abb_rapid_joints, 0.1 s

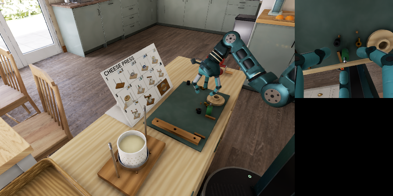R joints 58 8 113 40 -104 124, 324 -255 144, 1 1 -100, -97 -26 -1, 56, tips 0 -36 152, 31 18 153, -31 18 153. Torso joints 743. Base. Camera 542 436 626, 7 -79 -61, -100 -7 -3
MoveAbsJ [57.6,8.5,113.4,39.7,-103.9,123.7], vmax, fine, tool0;
g_MoveTo 55.7;
Set_thumb [0.0,-36.3,152.5];
Set_index [31.2,18.0,152.6];
Set_middle [-31.3,18.1,152.6];
Set_torso [743.4];
Set_base [0.0,0.0,0.0];

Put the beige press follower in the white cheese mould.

MoveAbsJ [65.9,8.2,108.4,40.0,-102.9,116.3], vmax, fine, tool0;
g_MoveTo 56.0;
Set_thumb [0.0,-36.7,152.1];
Set_index [31.9,17.7,152.0];
Set_middle [-31.4,18.0,151.9];
Set_base [-0.2,0.0,0.0];
